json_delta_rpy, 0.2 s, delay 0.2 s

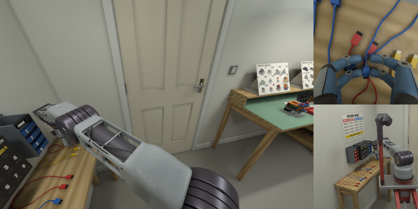R 1014 215 828, -4 -19 -98, -98 18 0, 16, tips 18 -16 131, 18 16 131, -18 16 130, -18 -16 131. Base. Camera 277 132 1414, 65 -56 -51, -65 -76 0

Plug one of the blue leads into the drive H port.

{"arm": {"grip": 0.00, "thumb": {"thumb_x": 0.0, "thumb_y": 1.9, "thumb_z": -3.0}, "index": {"index_x": 0.0, "index_y": -6.8, "index_z": -5.0}, "middle": {"middle_x": 0.0, "middle_y": -6.8, "middle_z": -4.6}, "ring": {"ring_x": 0.0, "ring_y": 6.6, "ring_z": -4.6}}}
